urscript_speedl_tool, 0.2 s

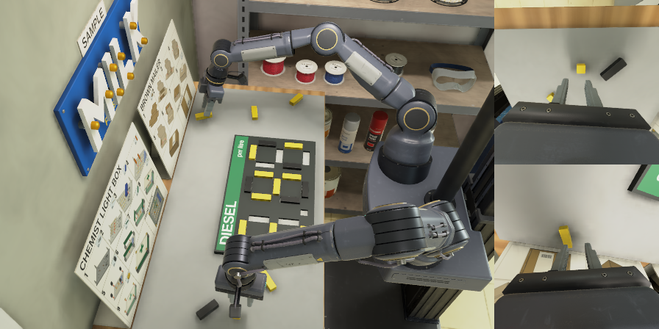R -131 1058 1114, -28 96 -7, 23 0 -97, 32. L -7 1059 446, 1 100 0, -98 1 21, 32. Base. Camera 2008, 0 77 64, 100 -1 0

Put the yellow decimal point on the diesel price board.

speedl(in_tool([-0.008, -0.087, 0.054, -0.07, 0.06, -0.16]), a=5) # right
rq_move(181) # right
speedl(in_tool([0.063, 0.033, 0.054, 0.00, 0.04, 0.06]), a=5) # left
rq_move(181) # left
set_base([0.000, 0.000, 0.00])
